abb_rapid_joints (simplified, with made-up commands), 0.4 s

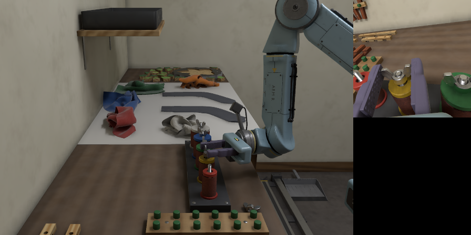R joints 37 49 14 137 105 105 -44, 554 -97 101, 97 25 1, 25 -97 0, 37. Torso joints 468. Base. Camera 635 701 444, -1 -95 -32, -100 1 0
MoveAbsJ [36.9,48.6,13.8,136.5,105.4,104.9,-43.7], v10, fine, tool0;
g_MoveTo 37.1;
Set_torso [467.8];
Set_base [0.0,0.0,0.0];

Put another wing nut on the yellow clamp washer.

MoveAbsJ [36.7,46.2,12.8,136.3,105.5,101.4,-39.3], v30, fine, tool0;
g_MoveTo 48.0;
Set_base [0.1,-0.1,0.0];
